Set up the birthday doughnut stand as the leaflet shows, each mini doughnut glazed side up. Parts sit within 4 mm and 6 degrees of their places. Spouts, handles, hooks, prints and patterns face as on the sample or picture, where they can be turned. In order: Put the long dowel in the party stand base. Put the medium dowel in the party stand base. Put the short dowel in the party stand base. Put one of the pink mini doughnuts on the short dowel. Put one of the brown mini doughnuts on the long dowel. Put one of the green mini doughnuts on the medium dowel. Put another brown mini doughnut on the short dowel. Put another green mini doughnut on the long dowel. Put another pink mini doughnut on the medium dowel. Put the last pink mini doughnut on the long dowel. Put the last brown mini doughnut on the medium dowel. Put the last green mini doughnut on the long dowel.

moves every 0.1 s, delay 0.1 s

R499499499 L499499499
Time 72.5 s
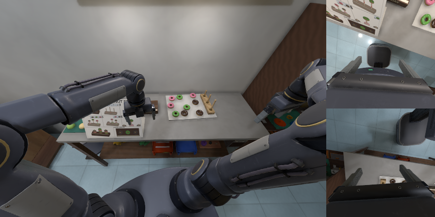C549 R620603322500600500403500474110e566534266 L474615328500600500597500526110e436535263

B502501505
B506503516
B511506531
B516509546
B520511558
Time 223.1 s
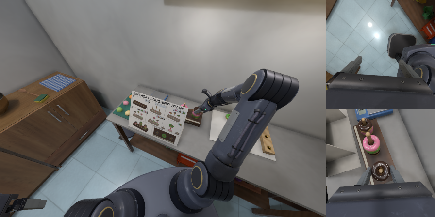C549 R563656379461587530561500579055e572549308 L393614245500600500597500526110e428562175

R500505499500500500518
R500501500
hold
hold
hold
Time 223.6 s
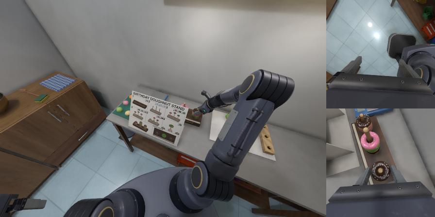C549 R563658379461587530561500579073e572550309 L393614245500600500597500526110e428562175

hold
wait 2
R502494497
R506488495
R513478492
R521472491
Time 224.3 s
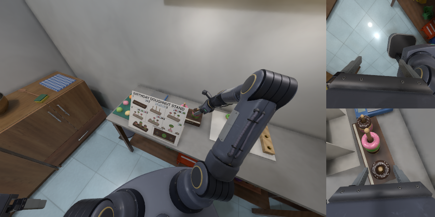C549 R566653377461587531561500579073e572548305 L393614245500600500597500526110e428562175

R537473493500502500500
R552479497500503501500
R561487501500504501500
R562494504500505500500
R562498506500505500500
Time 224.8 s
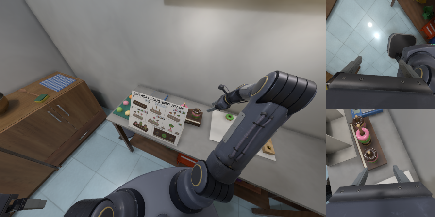C549 R591643376462587533565500576073e577549304 L393614245500600500597500526110e428562176

R561501507500505500500
R560508507500505500500
R560516506501505499500
R551529505501505499500
R542539504500504500500
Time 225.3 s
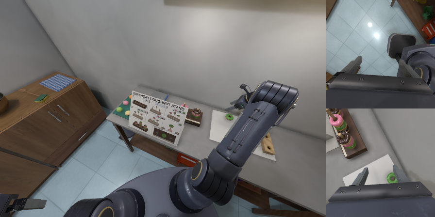C549 R624648379465587536572500570073e591567314 L392614245500600500597500526110e428562175

R526543503500502500500
R513540502
R504528501501501499500
R500516500
R498508499
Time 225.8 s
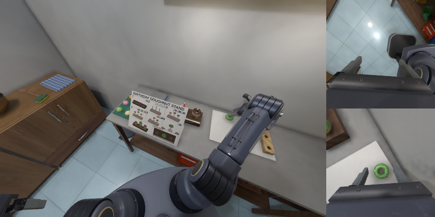C549 R634668381466586537574500567073e598581318 L392614245500600500597500526110e428562175

hold
hold
hold
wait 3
R499498499
hold
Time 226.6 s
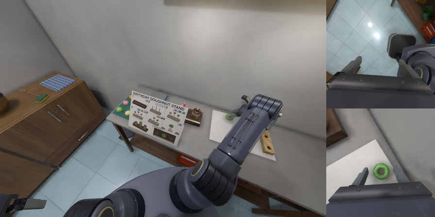C549 R634669380466587537574500567073e598580318 L392614245500600500597500526110e428562175

hold
hold
R500505500
R500511499
R500517499
R500519499
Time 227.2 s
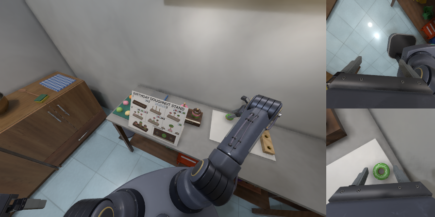C549 R634672380466587537574500567073e599583319 L392614245500600500597500526110e428562175

R500515499
R500508499
R500503499
hold
hold
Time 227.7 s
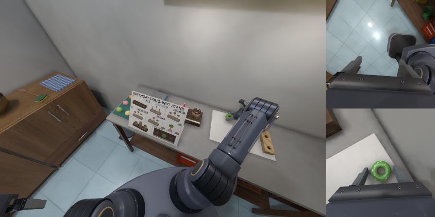C549 R634678380466587537574500567073e600586320 L392614245500600500597500526110e428562175

R499499500500500500482
hold
hold
R500499499
hold
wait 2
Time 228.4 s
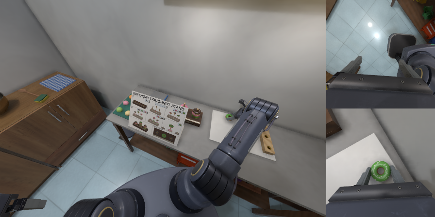C549 R634678380466587537574500567055e600586320 L392614245500600500597500526110e428562175

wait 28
R499494499
R499486499
R498472500
R496460500
R489449501
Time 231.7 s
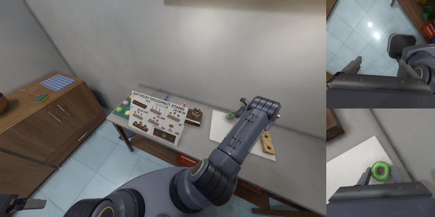C549 R633670380466586537574500567055e597579318 L392614245500600500597500526110e428562175

R480445501
R469446502500499500500
R459453502
R450462503
R444471504500499500500
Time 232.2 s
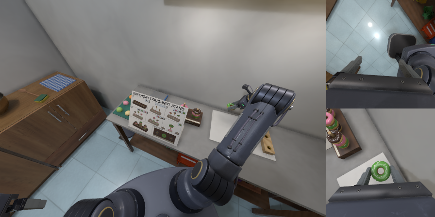C549 R618643382466587537574499568055e584558310 L392614245500600500597500526110e428562175

R440481504
R438488505500499501500
R439494505499499501500
R437497505500498500500
R437499505
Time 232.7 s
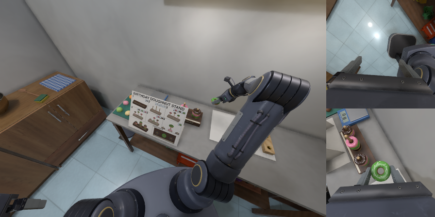C549 R585636385466587536572500569055e572546303 L393614245500600500597500526110e428562175

R436500504500499500500
R437501505
R439502505500499501500
R448504503
R458505502500499500500
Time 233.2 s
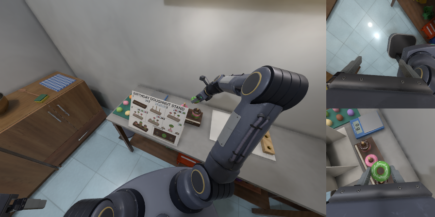C549 R551637388465586536571500570055e563543302 L393614245500600500597500526110e428562175

R473505502
R486506501
R494504500
hold
hold
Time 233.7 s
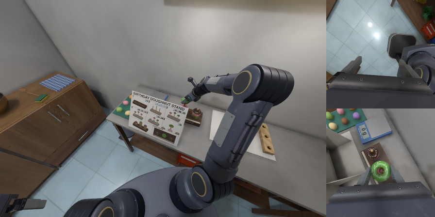C549 R540639388465587535571500571055e561543304 L393614245500600500597500526110e428562175

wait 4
R501500500
hold
R501499499
R501499499
hold
